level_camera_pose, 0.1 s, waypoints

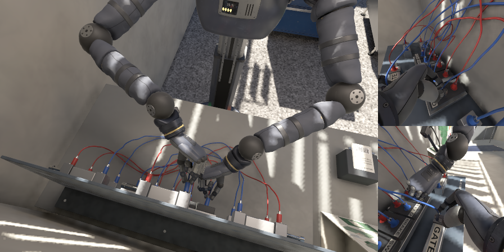R -8 597 155, -17 65 -74, 98 0 -22, 0, tips 17 37 124, 17 55 126, 7 44 69, -10 40 61, -21 39 55. L 55 736 139, -14 64 -75, 94 -16 -31, 0, tips 17 -35 124, 17 -53 126, 7 -44 70, -10 -41 62, -21 -40 56. Base. Camera 848, -1 88 48, 100 1 0
R498649289483565426598500478000t500500500i500500500m500500500r500500500l500500500 L514684285486564425594484469000t500500500i500500500m500500500r500500500l500500500 B500500500

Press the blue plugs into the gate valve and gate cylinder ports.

R497649287484565426598500479000t500510497i501491497m500500497r500500498l500501499 L513684282485564425594485469000t499492497i501510496m500500498r500500499l500500498 B501500500
